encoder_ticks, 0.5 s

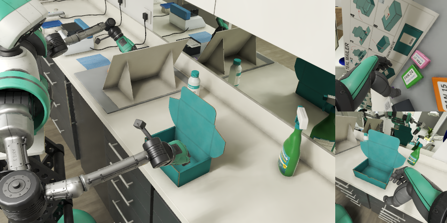R joints -8 80 12 105 111 -57 -8, 444 -336 200, -7 42 -91, 93 35 8, 50, tips 15 14 124, 21 79 125, 4 80 125, -13 79 122, -27 81 110. L joints 37 56 -6 52 91 -82 -117, 523 545 105, 49 10 -87, -20 98 0, 76, tips 15 -1 124, 21 -92 125, 4 -92 125, -12 -93 122, -27 -94 107. Torso joints 361. Base. Camera 171 -1093 956, 27 77 -58, 95 -30 5
1961,2960,2185,3243,3314,1404,1956,50,15,14,124,21,79,125,4,80,125,-13,79,122,-27,81,110,2466,2681,1976,2645,3088,1114,721,76,15,-1,124,21,-92,125,4,-92,125,-12,-93,122,-27,-94,107,361,0,0,2048

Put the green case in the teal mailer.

1961,2960,2185,3243,3315,1404,1956,50,15,15,124,21,79,125,4,79,125,-13,80,122,-27,81,110,2463,2671,1976,2621,3085,1122,698,76,15,-1,124,21,-92,125,4,-92,125,-12,-93,122,-27,-95,107,361,0,0,2048
